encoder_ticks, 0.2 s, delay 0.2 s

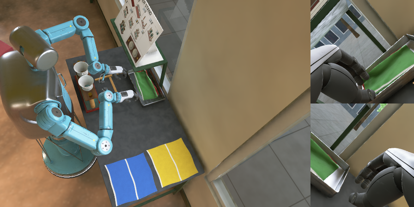R joints 46 34 -62 121 0 -84 67, 508 -118 157, 35 0 -94, 94 1 35, 21, tips 15 29 124, 21 64 126, 4 64 125. L joints 92 25 -114 116 18 -82 111, 506 71 154, 34 0 -94, -94 0 -34, 20, tips 15 -29 125, 21 -64 125, 4 -64 126. Torso joints 357. Base. Camera 208 -856 1500, 28 42 -86, 92 -39 10
2570,2430,1344,3423,2048,1096,2805,21,15,29,124,21,64,126,4,64,125,3094,2333,749,3373,2249,1112,3306,20,15,-29,125,21,-64,125,4,-64,126,357,0,0,2048

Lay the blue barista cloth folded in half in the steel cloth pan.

2569,2432,1345,3423,2048,1099,2806,21,15,29,125,21,64,126,4,65,125,3094,2332,750,3372,2249,1111,3306,20,15,-29,125,21,-64,125,4,-64,126,357,-25,-96,2048
